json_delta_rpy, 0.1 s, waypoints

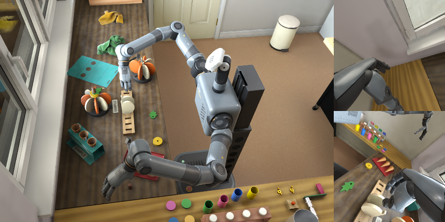R 516 -258 245, 1 1 -100, 6 100 1, 22, tips 17 27 124, 25 66 124, 6 66 124, -13 40 67. L 604 452 425, 0 0 -100, -91 -42 0, 96, tips 17 13 122, 29 -106 123, 6 -107 125, -18 -107 121. Base. Camera 519 968 1541, -12 -61 -78, -99 16 3

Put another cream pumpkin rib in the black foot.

{"right": {"position": {"x": 4.3, "y": 28.2, "z": -28.5}, "rotation": {"roll": 0.2, "pitch": 0.0, "yaw": -1.9}, "thumb": {"thumb_x": -0.3, "thumb_y": 0.1, "thumb_z": 0.0}, "index": {"index_x": 0.3, "index_y": -0.2, "index_z": 1.0}, "middle": {"middle_x": 0.0, "middle_y": 0.5, "middle_z": 0.0}, "ring": {"ring_x": -0.2, "ring_y": -0.1, "ring_z": -1.1}}, "left": {"position": {"x": -0.5, "y": 0.2, "z": 0.5}, "rotation": {"roll": 0.0, "pitch": 0.0, "yaw": 0.5}}, "base": {"forward": 0.1, "left": 0.0, "turn_left": -0.1}}
